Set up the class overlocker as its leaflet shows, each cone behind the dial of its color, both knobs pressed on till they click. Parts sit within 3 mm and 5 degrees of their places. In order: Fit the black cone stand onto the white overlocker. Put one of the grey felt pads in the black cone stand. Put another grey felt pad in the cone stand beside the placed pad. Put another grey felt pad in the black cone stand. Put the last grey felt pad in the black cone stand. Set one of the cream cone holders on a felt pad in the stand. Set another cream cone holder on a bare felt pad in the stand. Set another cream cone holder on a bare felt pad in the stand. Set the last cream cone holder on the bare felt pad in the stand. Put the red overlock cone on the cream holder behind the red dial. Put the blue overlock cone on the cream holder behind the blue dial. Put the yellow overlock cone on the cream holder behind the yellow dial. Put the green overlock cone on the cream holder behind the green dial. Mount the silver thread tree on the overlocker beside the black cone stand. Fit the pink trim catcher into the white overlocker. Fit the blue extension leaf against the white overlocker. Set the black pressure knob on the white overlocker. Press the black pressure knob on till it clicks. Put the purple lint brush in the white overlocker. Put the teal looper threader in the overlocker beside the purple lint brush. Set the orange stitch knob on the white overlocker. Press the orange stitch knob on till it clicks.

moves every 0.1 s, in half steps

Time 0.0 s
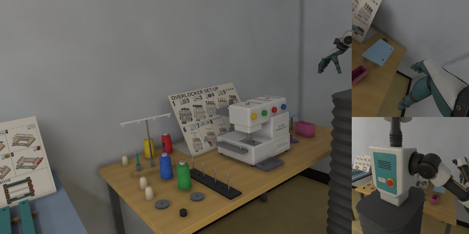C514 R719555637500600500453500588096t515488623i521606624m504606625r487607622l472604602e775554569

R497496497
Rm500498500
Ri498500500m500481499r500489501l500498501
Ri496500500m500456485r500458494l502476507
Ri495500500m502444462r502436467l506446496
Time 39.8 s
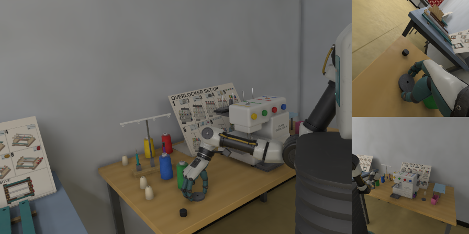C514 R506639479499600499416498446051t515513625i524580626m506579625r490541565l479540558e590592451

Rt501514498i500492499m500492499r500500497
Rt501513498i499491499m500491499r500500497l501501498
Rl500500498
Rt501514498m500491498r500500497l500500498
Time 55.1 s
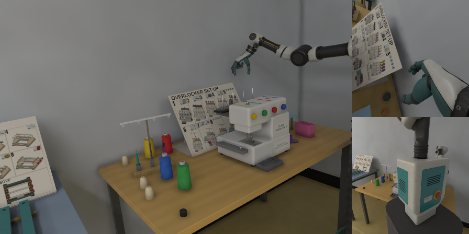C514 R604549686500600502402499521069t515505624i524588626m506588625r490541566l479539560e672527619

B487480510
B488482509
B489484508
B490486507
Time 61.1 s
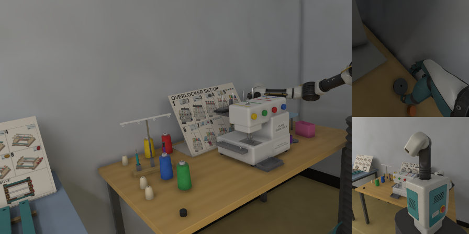C514 R608627699499600501425499566069t515505624i524588626m506589625r490541566l479539560e693581635

R506514497
R507532498
R506550497
R504548498t500505500i500496500m500495500
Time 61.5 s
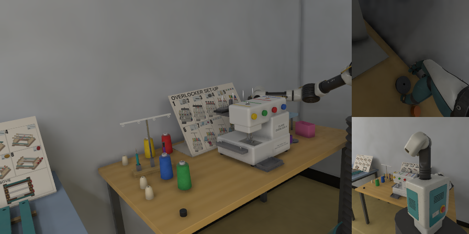C514 R608634699499600501425499566069t515505624i524588626m506588625r490541566l479539560e692584634

R503538497
R504518498i500496500m500495500
R503504497i500499500m500499500
Rt500506500i500497500m500497500r500500499l500500499
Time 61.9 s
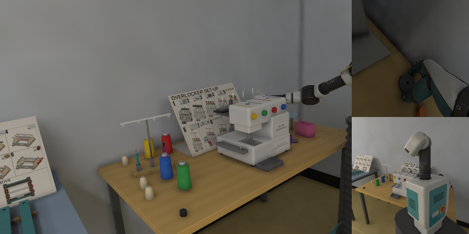C514 R608638699499600501425499566060t515509624i524584626m506584625r490541566l479539560e690586631

R503496497t500502500i500499500m500499500r500499500
Rt500507500i500496500m500496500r500500498l500500498
Rt501511499i499494500m500493499r500500497l501500497
Rt501514498i499492499m500492498l501501497
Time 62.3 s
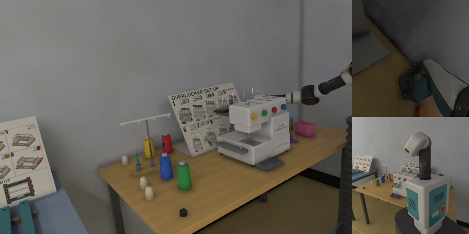C514 R608638699499600501425499566049t515516624i523580626m506579625r490540564l479539557e690586631

Rt501514498i499492499m500492498r500500497
Rt500513498i500491499m500492499r500500497l501501498
Rl500501498
Rr500500497l500500498
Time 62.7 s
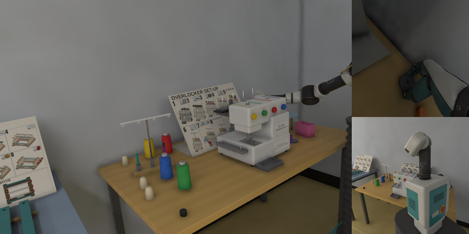C514 R608638699499600501425499566047t515516624i524578625m506577625r490540561l479540555e690586631

Rt501514498i499493499l500500498
Rr500501497l500501498
hold
R504486496
R504470496r500501498l500501498
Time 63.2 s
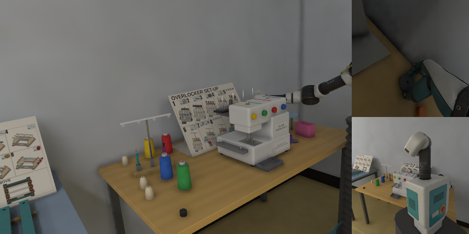C514 R608638699499600501425499566047t515516624i524578625m506577625r490541558l478541552e690586632

R503442494500504500500
R500414489499510501500
R497394480500514503500
R495386473500516503500
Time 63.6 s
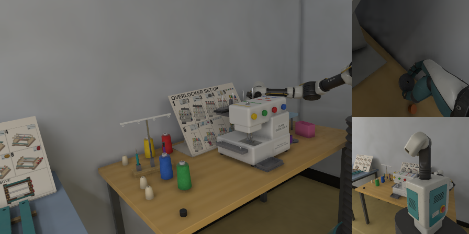C514 R607621697498600501430498571047t515516624i524578625m506577625r490542556l478542551e694581636

R495388468499520501500
R492388465497522500500
R492392465497524500500
R492398465497524500500
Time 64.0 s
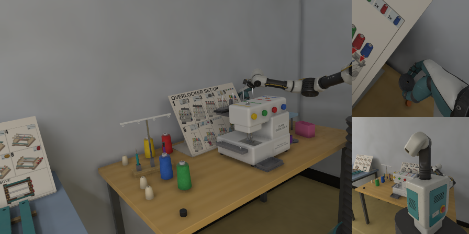C514 R605601691497600500441498581047t515516624i524578625m506577625r490542556l478542551e693576638

R495416470499522499500
R500442480499518499500
R503470489499512499500
R503486494
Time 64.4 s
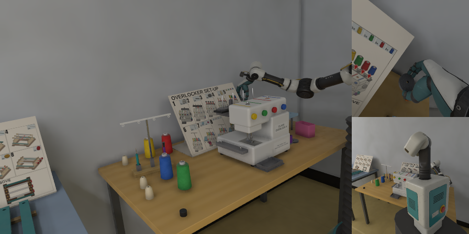C514 R604591687498600499451500587047t515516624i524578625m506577625r490542556l478542551e685576635

R503494497
hold
hold
B499501500
B493505500
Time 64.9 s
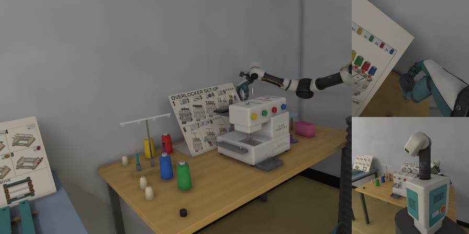C514 R604591687498600499451500587047t515516624i524578625m506577625r490542556l478542551e685576634

B483514499
B470524499
B460532498
B455537498
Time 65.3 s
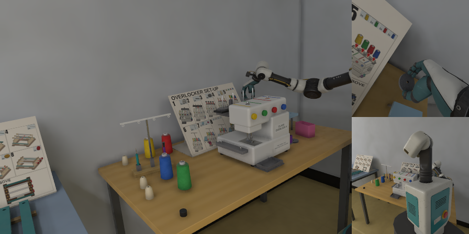C514 R616591680498600499451500587047t515516624i524578625m506577625r490542556l478542551e698575627

B455537498
R499504499500500500500 B459534498
B466527499
B478518499
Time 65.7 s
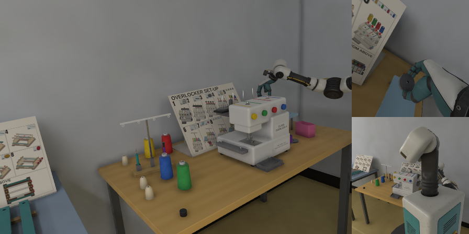C514 R636590667498600500452499587047t515516624i524578625m506577625r490542556l478542551e715576614

hold
hold
hold
hold
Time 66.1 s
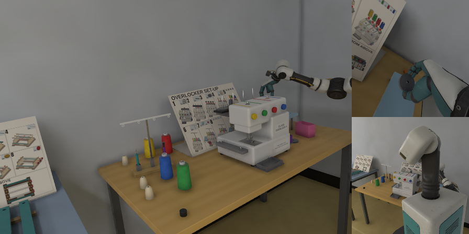C514 R637592667498600499452500588047t515516624i524578625m506577625r490542556l478542551e717576612

hold
hold
hold
hold
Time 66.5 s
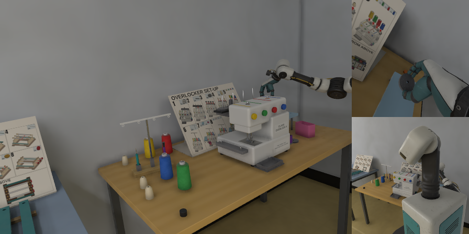C514 R638591666498600500452499588047t515516624i524578625m506577625r490542556l478542551e718576612

hold
hold
hold
R497480486499498501500
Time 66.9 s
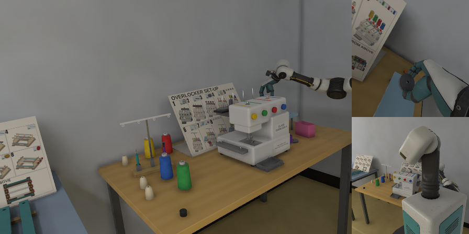C514 R638591666498600500452500588047t515516624i524578625m506577625r490542556l478542551e718576612

R488462475499496501500
R473440455500494503500
R462424439500494503500
R456416428500492503500
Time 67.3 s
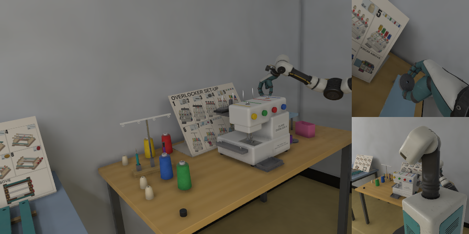C514 R633582659497600499449499586047t515516624i524578625m506577625r490542556l478542551e709576608

R453414422499492501500
R451420421500490500500
R447424416500490500500
R447430414503488500500
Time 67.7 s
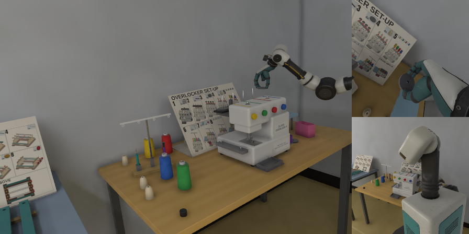C514 R623566644496600498444499583047t515516624i524578625m506577625r490542556l478542551e691571595

R445434409501488501500
R445442407500486500500
R442450404501486499500
R440462401501484499500
